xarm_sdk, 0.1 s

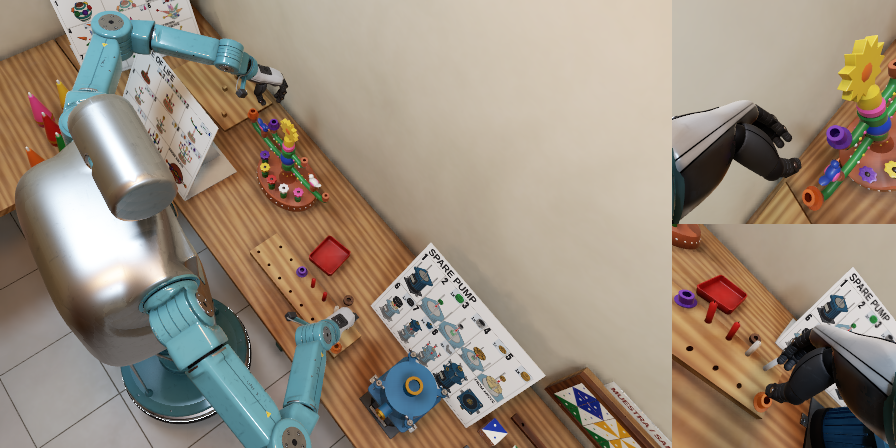R 384 -325 112, 0 0 -100, 99 13 1, 35, tips 15 22 125, 21 72 125, 4 71 125. L 541 320 262, 0 -1 -100, -99 12 0, 29, tips 15 -25 124, 21 -69 126, 4 -69 125. Base. Camera 50 -596 1532, 31 34 -89, 85 -53 10
right.set_servo_cartesian([384.2, -324.8, 112.3, 179.7, -0.2, 97.7])
right.set_gripper_position(306)
right.move_thumb(15.3, 22.0, 124.7)
right.move_index(20.9, 71.8, 125.4)
right.move_middle(4.4, 71.4, 124.9)
left.set_servo_cartesian([541.3, 319.9, 262.3, -179.9, -0.8, -97.1])
left.set_gripper_position(256)
left.move_thumb(15.1, -25.0, 123.9)
left.move_index(21.1, -68.8, 125.9)
left.move_middle(3.6, -69.0, 125.1)
base.move(0.0, 0.0, 0.0)

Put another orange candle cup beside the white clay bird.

right.set_servo_cartesian([373.5, -352.9, 94.3, 179.8, -0.2, 97.5])
right.set_gripper_position(304)
right.move_thumb(15.5, 22.2, 124.7)
right.move_index(20.8, 71.8, 125.3)
right.move_middle(4.4, 71.5, 124.9)
left.set_servo_cartesian([541.4, 320.0, 262.3, -179.9, -0.7, -97.1])
left.set_gripper_position(257)
left.move_thumb(15.0, -24.9, 123.8)
left.move_middle(3.6, -68.6, 125.1)
